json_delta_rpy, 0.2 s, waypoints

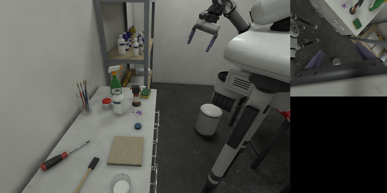R 495 -88 1264, 17 22 -96, 96 18 21, 102. Camera 55 643 1463, 64 -53 -56, -63 -78 1

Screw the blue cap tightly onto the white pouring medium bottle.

{"arm": {"position": {"x": 9.1, "y": 18.3, "z": -15.1}, "rotation": {"roll": -4.4, "pitch": -6.1, "yaw": 1.7}, "grip": 0.85}}
